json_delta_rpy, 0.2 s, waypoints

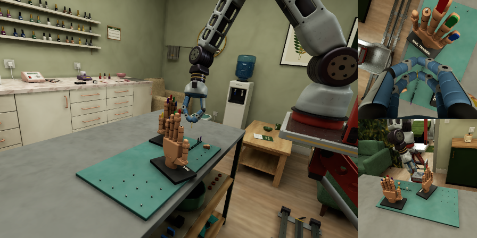R 597 208 193, -13 32 -94, 93 36 0, 0, tips 18 -7 146, 18 6 146, -18 7 146, -18 -8 146. Camera 269 859 412, 49 -82 -30, -84 -53 9

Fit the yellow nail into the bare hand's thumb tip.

{"arm": {"position": {"x": -12.1, "y": 23.0, "z": 21.0}, "rotation": {"roll": 0.0, "pitch": 0.0, "yaw": 10.0}, "thumb": {"thumb_x": 0.0, "thumb_y": 3.1, "thumb_z": -1.5}, "index": {"index_x": 0.0, "index_y": -5.0, "index_z": -2.3}, "middle": {"middle_x": 0.0, "middle_y": -3.8, "middle_z": -1.7}, "ring": {"ring_x": 0.0, "ring_y": 4.1, "ring_z": -1.8}}}
